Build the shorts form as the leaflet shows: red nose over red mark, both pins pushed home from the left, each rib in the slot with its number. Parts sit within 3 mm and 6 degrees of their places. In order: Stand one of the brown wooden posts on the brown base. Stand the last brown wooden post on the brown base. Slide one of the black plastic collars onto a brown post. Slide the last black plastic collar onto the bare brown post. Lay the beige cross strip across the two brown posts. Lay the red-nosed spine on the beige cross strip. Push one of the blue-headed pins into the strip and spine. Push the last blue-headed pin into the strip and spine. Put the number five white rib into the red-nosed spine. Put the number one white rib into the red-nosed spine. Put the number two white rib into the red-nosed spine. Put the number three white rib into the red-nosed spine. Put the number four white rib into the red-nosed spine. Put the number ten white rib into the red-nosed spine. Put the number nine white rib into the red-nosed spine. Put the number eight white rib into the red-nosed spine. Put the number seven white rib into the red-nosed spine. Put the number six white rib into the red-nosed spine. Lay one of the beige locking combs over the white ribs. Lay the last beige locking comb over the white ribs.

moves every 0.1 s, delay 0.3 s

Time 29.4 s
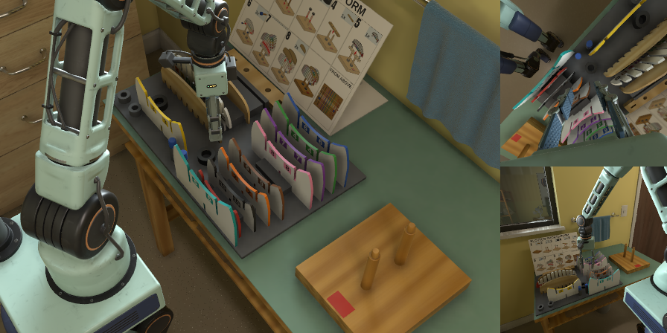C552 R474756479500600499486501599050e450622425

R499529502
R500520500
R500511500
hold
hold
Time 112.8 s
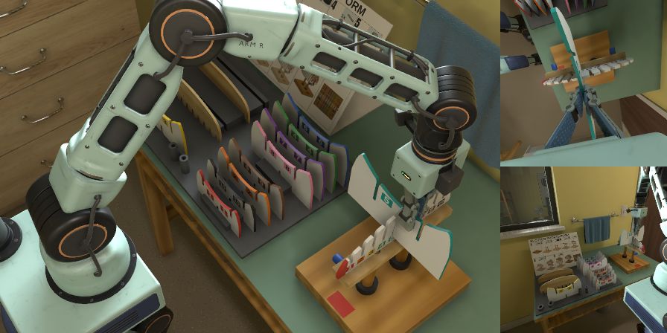C552 R563726400500600500579500561005e480627405

R500506500
hold
hold
hold
R500500500500501500511
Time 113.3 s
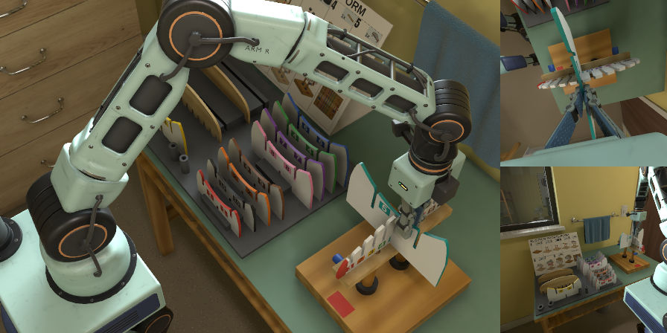C552 R563732400500600500579500561005e482628406

hold
hold
hold
R500498500
R500492500
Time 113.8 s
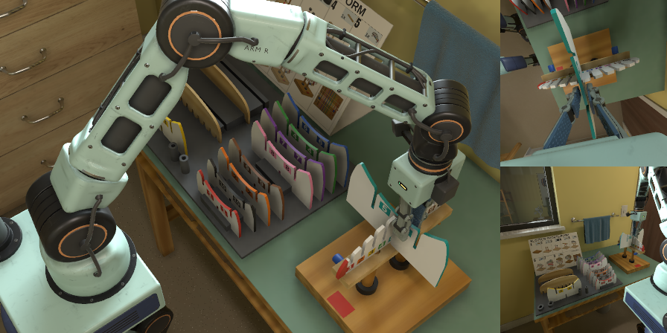C552 R563732400500600500580500560017e482628406

R499482500
R498472501
R494466504
R486467508
R477476513
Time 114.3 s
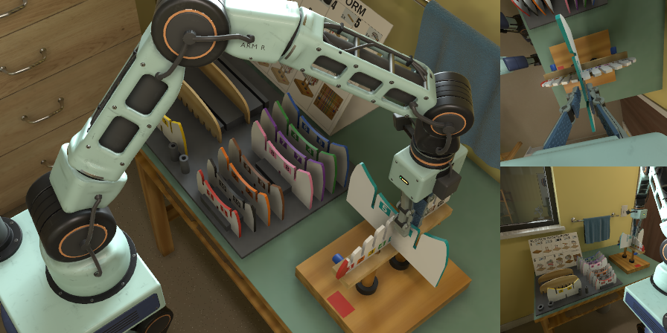C552 R562726400500600500580500560017e480627405

R469491517
R463505520500499501496
R459517522
R457524524
R457526524
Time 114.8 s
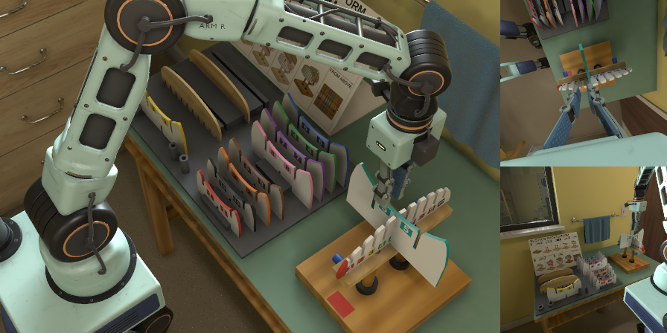C552 R551715406501600500580499560017e468620403

R458526523
R458525523
R458526523
R457526523
R458525523501501501500
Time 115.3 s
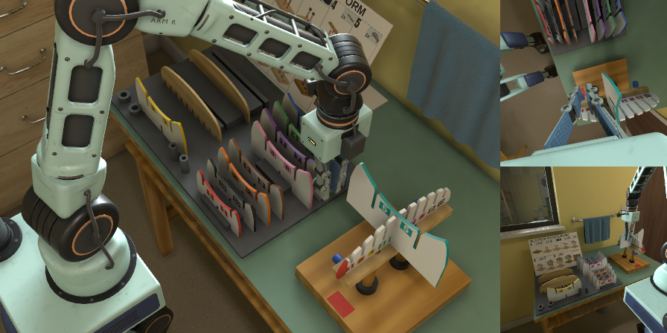C552 R527728418500600500579500561013e454614401

R457526524
R458526523
R458526523
R459527523
R460529522
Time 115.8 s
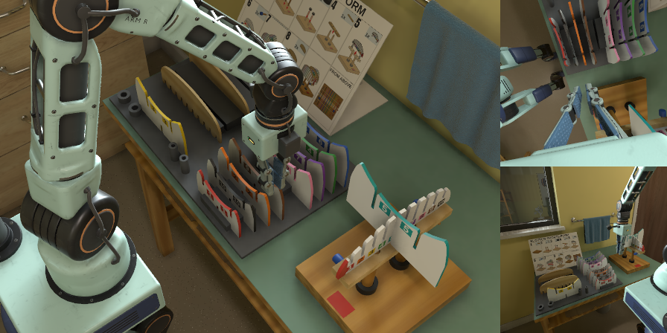C552 R504742430500600500580500560013e447612401

R467530518
R479531512
R490528506
R496520502
R498511500
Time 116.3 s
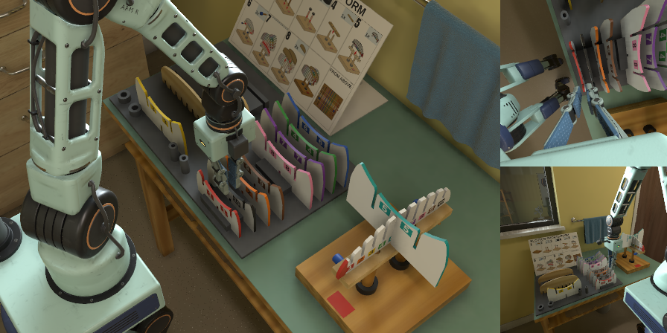C552 R483758441500600499580500560013e446614410

hold
hold
hold
R500500500
R500501500
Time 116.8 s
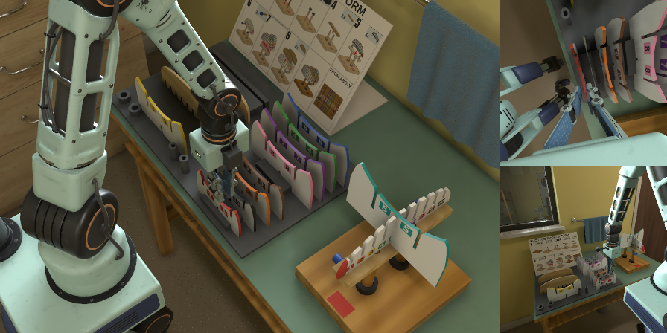C552 R482766442499600500580501560013e450618417

R500504500
R500509500
R500515500
R501519500
R500521500
R500520500
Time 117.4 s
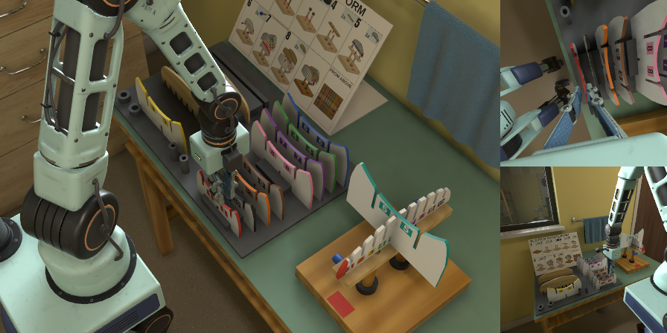C552 R481769442499600500580501560013e451619419

R500516500
R500511500
hold
R500501500
hold
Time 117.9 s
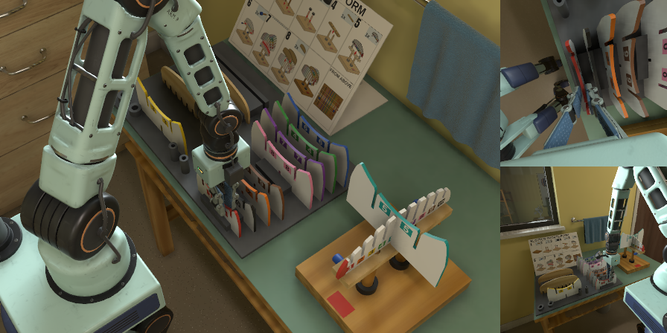C552 R482779442499600500580501560013e459625426

R500500500500500500487
hold
hold
hold
hold
hold
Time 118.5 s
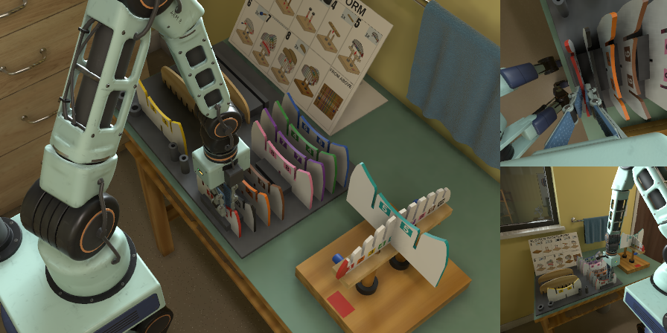C552 R482780442499600500580501560006e461626426

hold
hold
R500494500
R500488499
R501478498
R504470497
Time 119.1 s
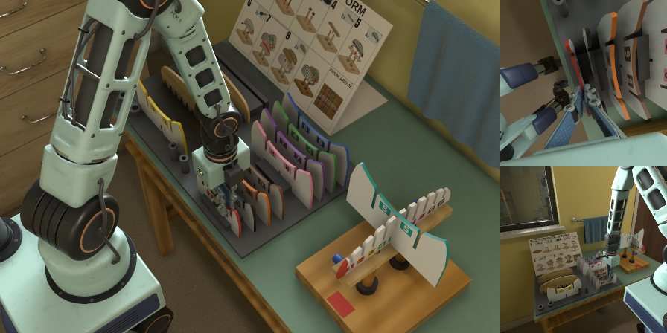C552 R482780442499600500580501560005e461626426

R508461493
R512456488
R518457482
R524461477
R529466472
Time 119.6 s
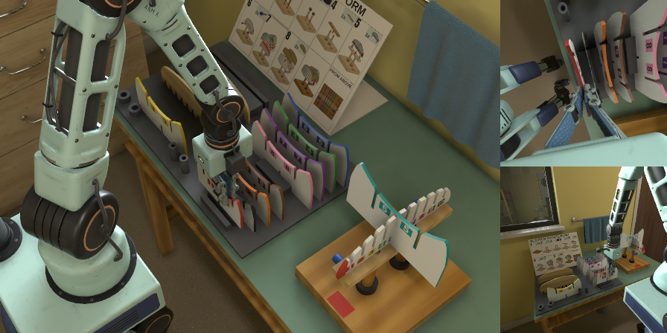C552 R483766440499600501580500560005e451618416

R532470469
R533473468
R534475468
R534475467
R534475468
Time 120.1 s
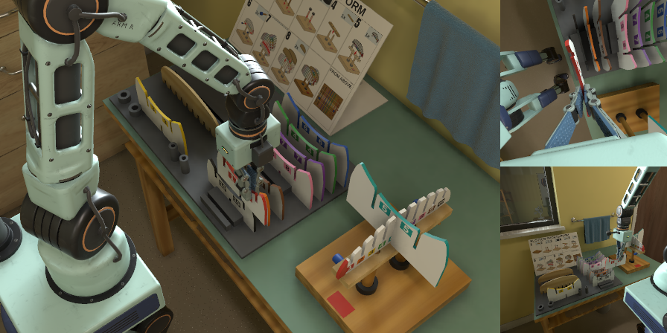C552 R497745427499600501580500560005e444611398

R534474467
R534474467
R534475468
R533475468
R533475467
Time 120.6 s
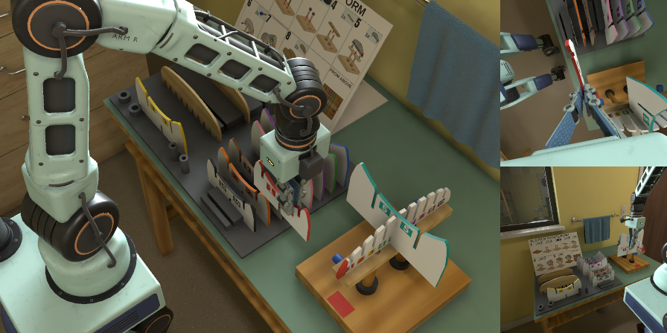C552 R516731410499600501580500560005e446611393

R532476469
R529481472
R524488476
R518501483
R512512489
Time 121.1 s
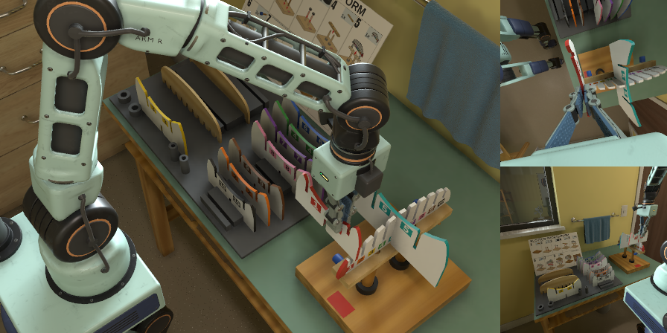C552 R534717393499600501580500560005e454612394

R506516495
R502513498
R500507499
hold
R500500500500499500500
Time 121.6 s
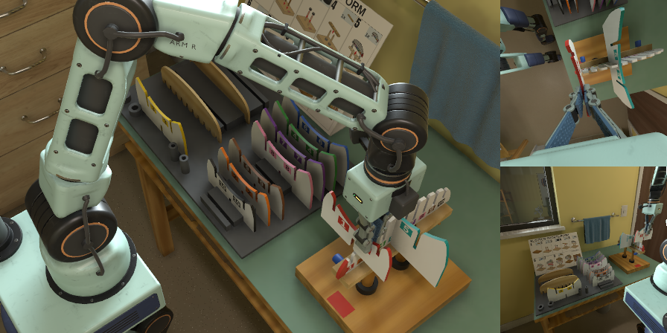C552 R543718385499600501580500560005e463616397

hold
hold
R500503500
R500507500
R500510500
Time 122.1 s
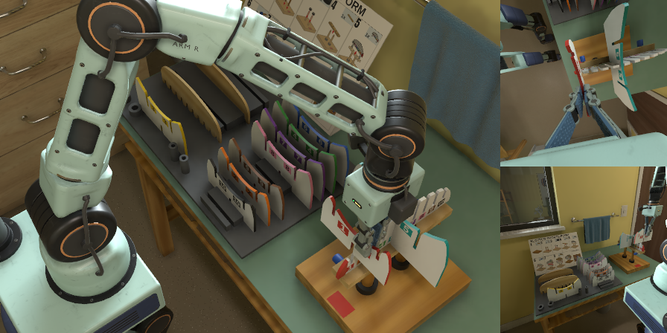C552 R543720384499600500579500561005e463616397

R500510500
R500509500500501499500
R500509501
R500512501
R500515500
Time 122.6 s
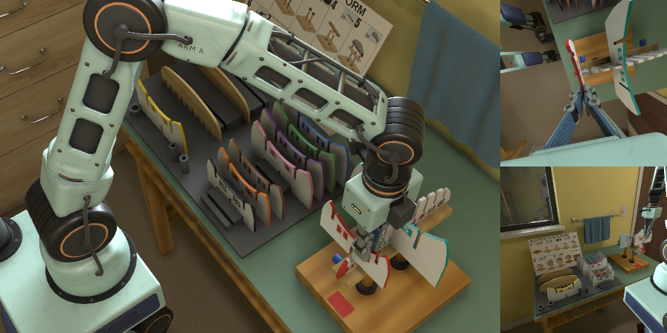C552 R543724384499600500579500561005e465617397

R500514500
R500511500
R500511500
R500514500
R500514500
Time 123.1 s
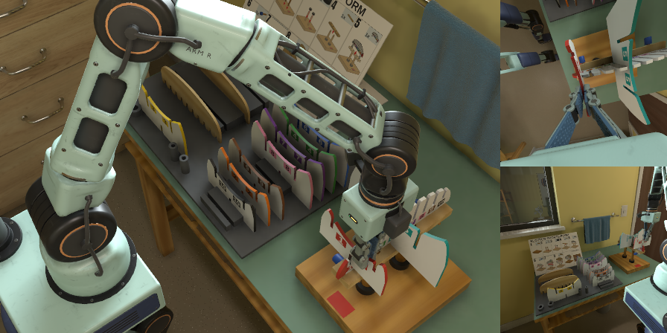C552 R543731385500600501580500560005e468618399

R500510500
R500505500
hold
hold
hold
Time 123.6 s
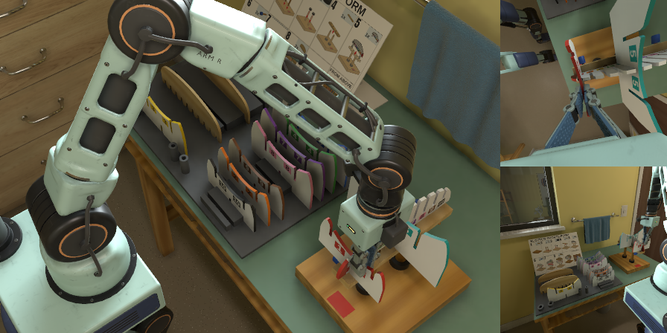C552 R543737385500600501580500560005e471620400

R500500500500500500511
hold
hold
hold
R500499500
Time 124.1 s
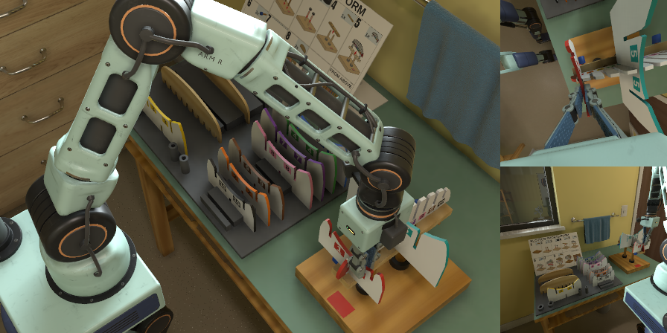C552 R543738385500600501580500560012e471620400

R500495500
R500489500
R499480501
R498472503
R495466508
R490466513
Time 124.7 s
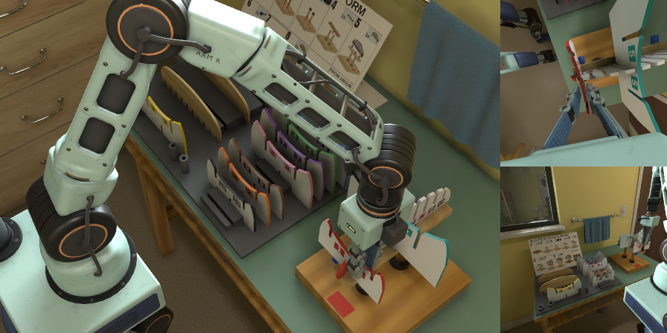C552 R543735385500600501580500560017e470619399

R485476522
R480488530500500501504
R476502537
R473511540
R472517541
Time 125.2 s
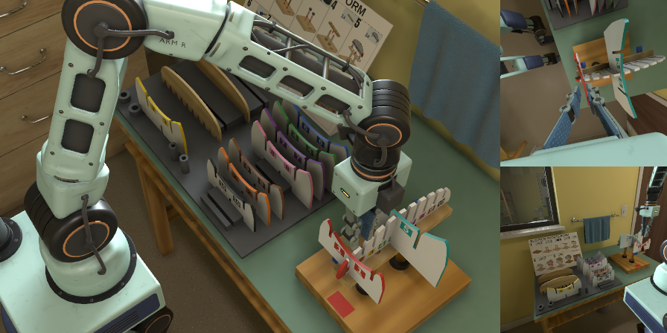C552 R539719390501600500580499560017e458614396

R473519540
R473519540
R472519540500500500493
R473519540
R473519540
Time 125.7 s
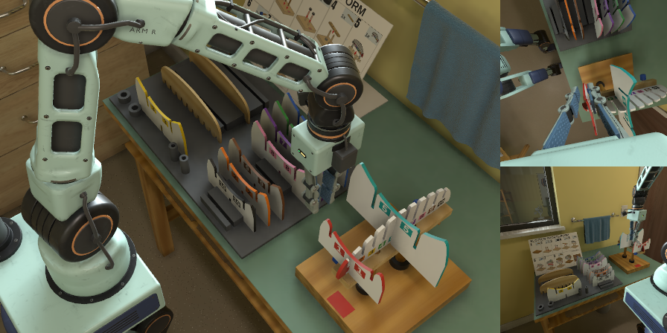C552 R524725411500600500580500560021e449612396

R473519539
R473519539501500501500
R473521540e498505521
R475524537e499506524
R478530532e503509527
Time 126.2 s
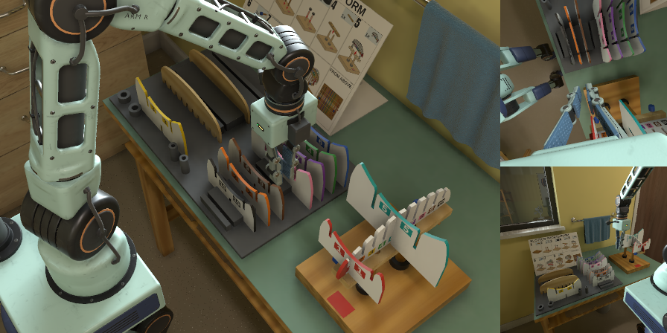C552 R509736432500600499580500560014e447612401

R483535525
R489535516
R494532508
R498523503
R499514501
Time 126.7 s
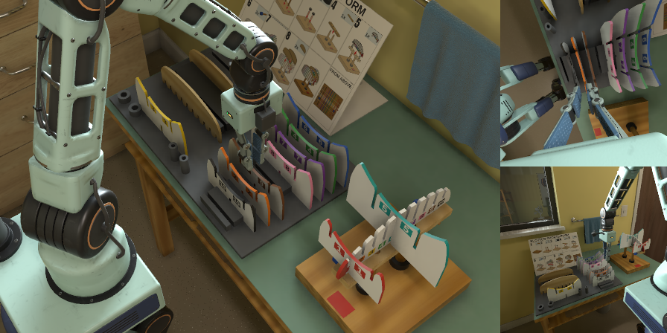C552 R496751451499600499580501560014e448617415

R500507500
hold
hold
hold
R500504500
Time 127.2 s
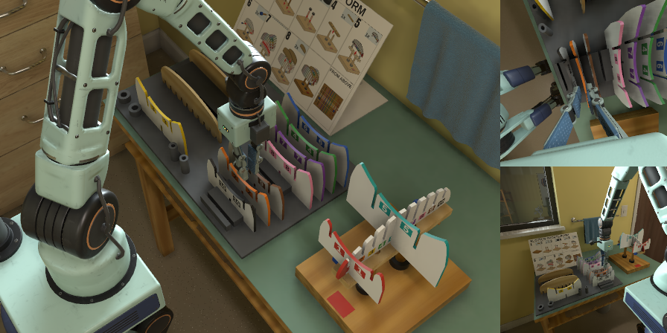C552 R494762453499600500580501560014e452621423

R500509500
R500516500
R500521500
R500522500
R500520500
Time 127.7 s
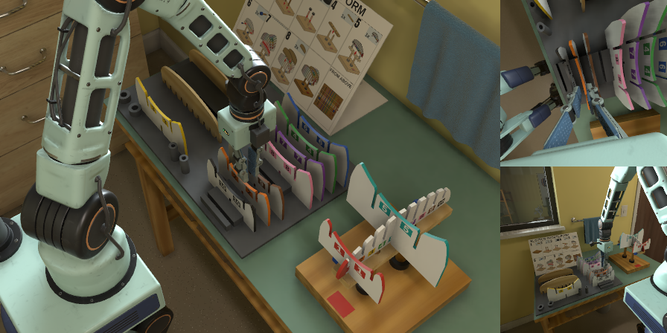C552 R494765453499600500580501560014e453622424

R500516499
R500511500
R500506500
hold
hold
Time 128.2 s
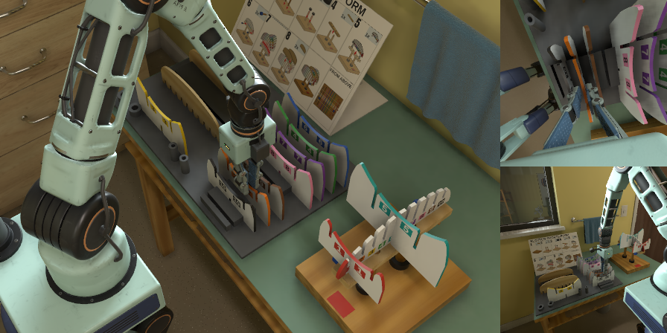C552 R494775453499600500580501560014e459628430

R500500500500500500486
hold
hold
hold
hold
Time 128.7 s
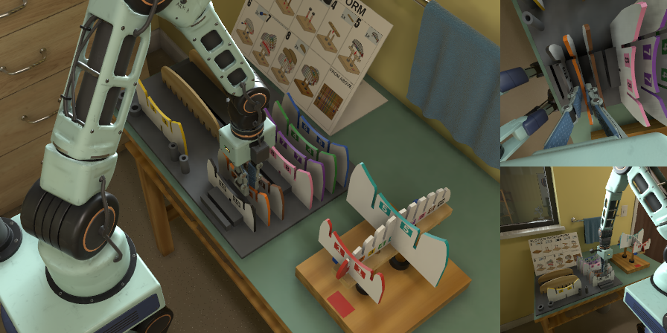C552 R494776453499600500580501560007e460629431

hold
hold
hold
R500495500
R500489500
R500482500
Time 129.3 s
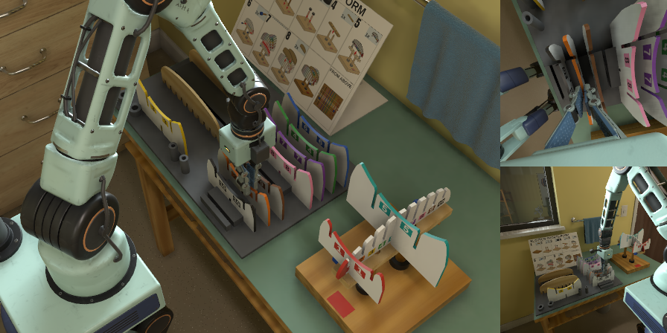C552 R494776453499600500580501560005e460629431

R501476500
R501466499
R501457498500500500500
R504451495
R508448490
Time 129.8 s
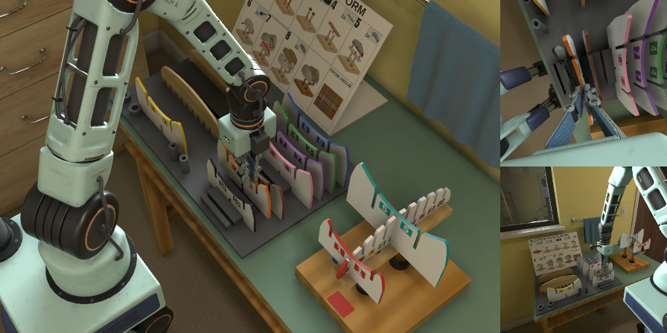C552 R494767453499600500580501560006e456625427

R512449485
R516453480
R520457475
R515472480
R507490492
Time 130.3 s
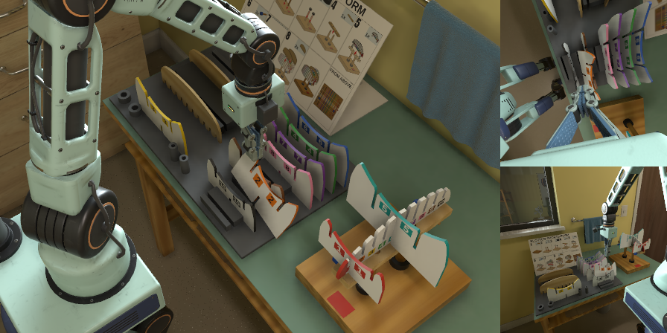C552 R498740448500600501580500560000e445614409

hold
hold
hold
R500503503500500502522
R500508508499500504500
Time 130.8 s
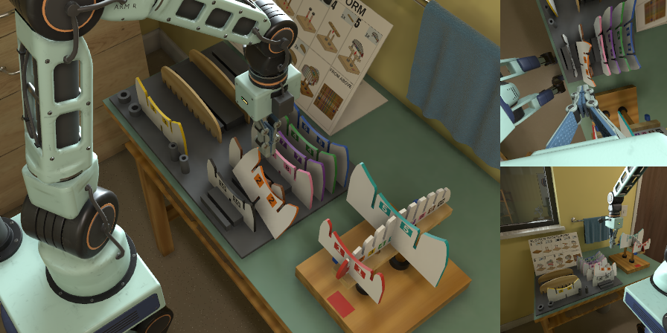C552 R503730442499600500580500560000e443612400

R500514515498501507500
R500519521498501511500
R500525527498501514500
R500530532497501517500
R500532534497502518500
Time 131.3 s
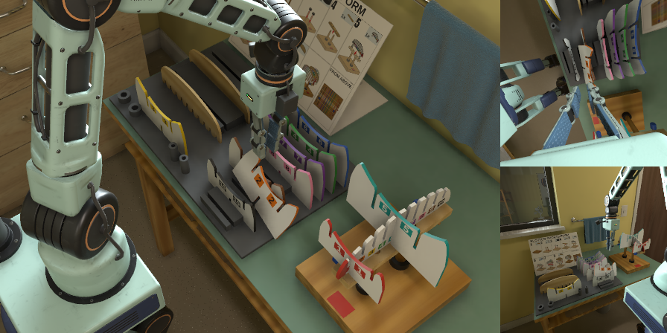C552 R503735446491600498580508560022e447614407

R500531534497502517500
R499527529498501515500
R499522524499501512500
R500515517499501508500
R500510511500501505500
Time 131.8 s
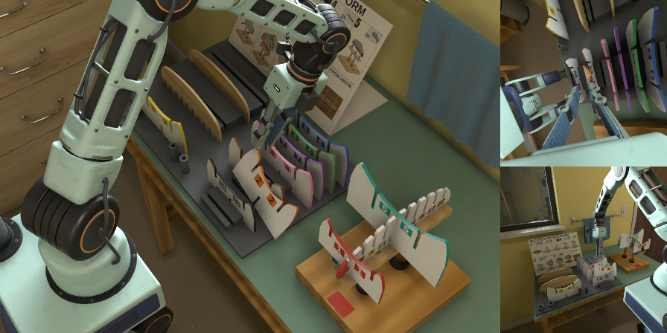C552 R502751464460591492574537556022e467633432

R499505505500501503500
hold
hold
hold
R498503499501500499500
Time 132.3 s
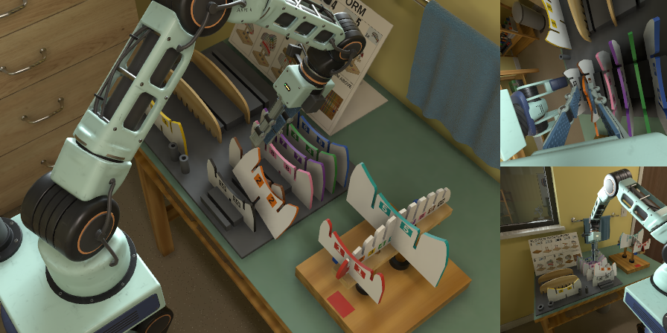C552 R502757470449586490569547554022e476646440

R496507499
R493511499
R492514498
R492514499
R493511499
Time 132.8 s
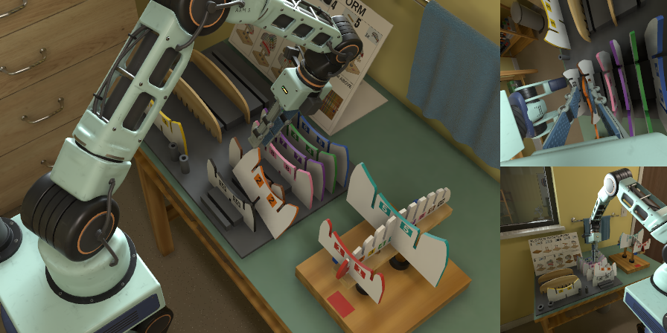C552 R501759470450586492570546555022e476645439

R495508499
R496507499
hold
hold
R500500500500500500478
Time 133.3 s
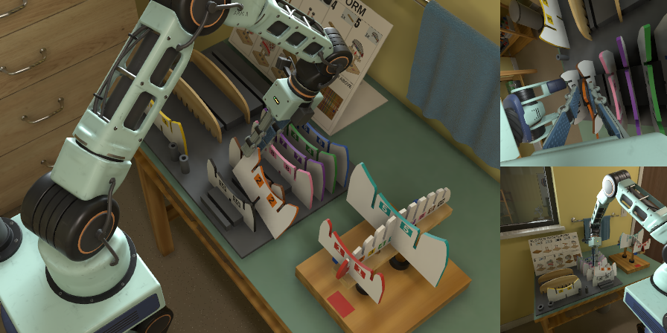C552 R497765469450586491570546555022e476647441

hold
hold
hold
hold
hold
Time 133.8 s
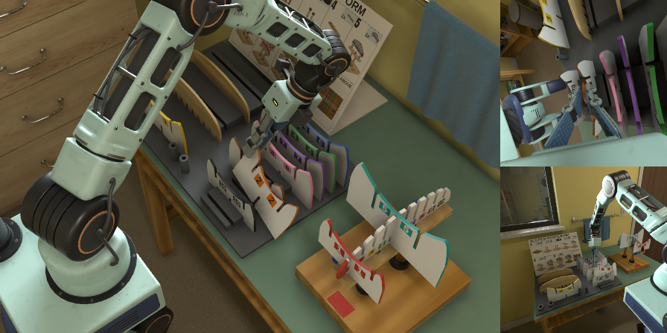C552 R497766469450586491570546555006e476647441

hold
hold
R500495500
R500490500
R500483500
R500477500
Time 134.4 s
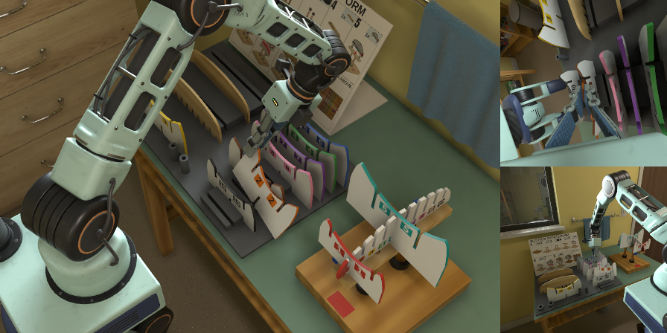C552 R497766469450586491570546555005e476647441

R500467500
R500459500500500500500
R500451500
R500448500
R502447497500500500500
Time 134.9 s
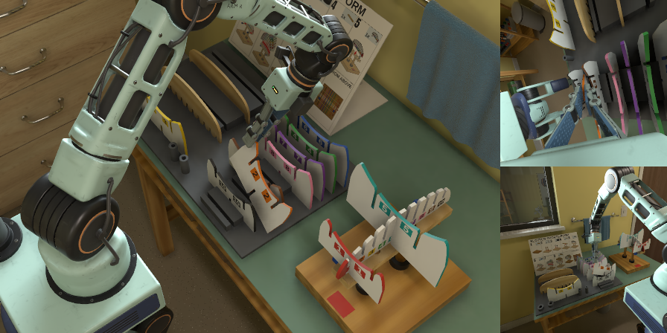C552 R497755469450586492570546555007e473641438

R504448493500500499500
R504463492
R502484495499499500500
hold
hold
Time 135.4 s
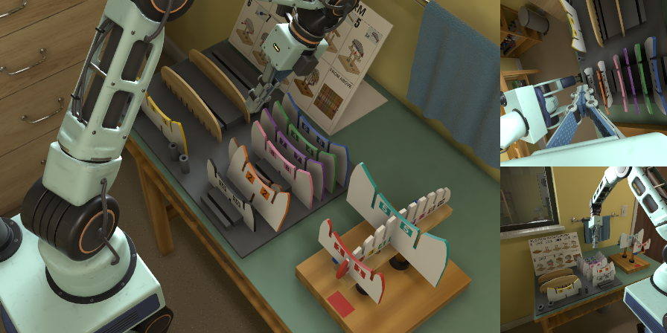C552 R498727468452587492571544555000e465629428

R503503497500500499516
R506506493
R510513488498499498500
R514519483497498496500
R519525478497498495500
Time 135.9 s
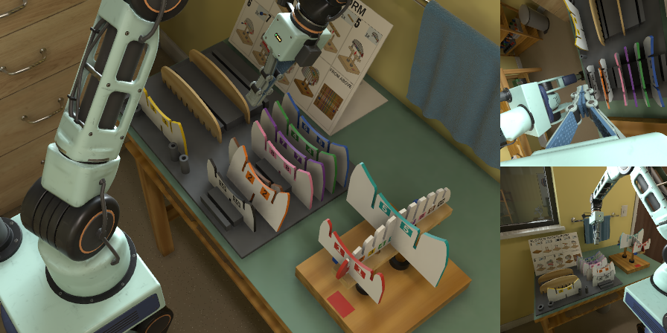C552 R499723466453588491571544555000e464628427

R523529473497498494500
R525532471496497494500
R524533470495497494500
R522534473496497494500
R518535475497498494500
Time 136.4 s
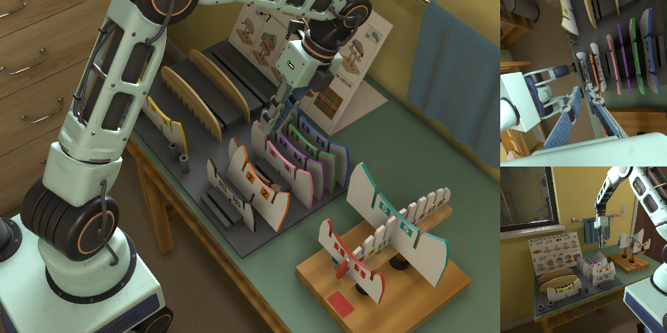C552 R508734456459590487573541555016e468630428

R511533481498498496500
R504529489499499497500
R500521495
R499513497
R499506499
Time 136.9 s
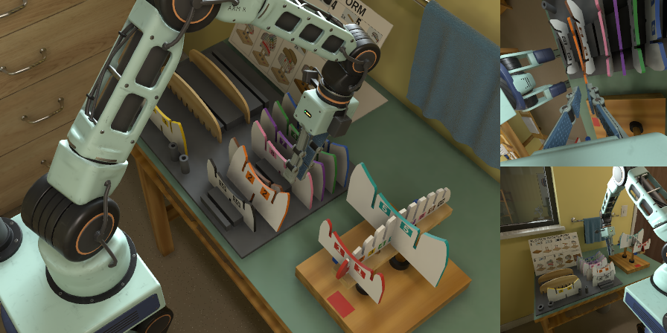C552 R518753442468592479573538556016e474637431

R500502500
hold
hold
R498505499
R496510497
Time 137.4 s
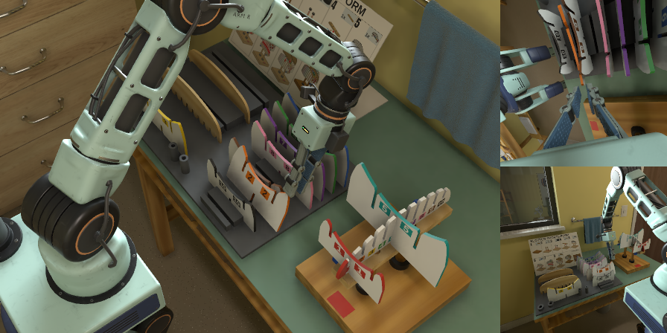C552 R518760441470593479574537556016e476639433

R495515496
R494517496
R495516496
R495514497
R496511498
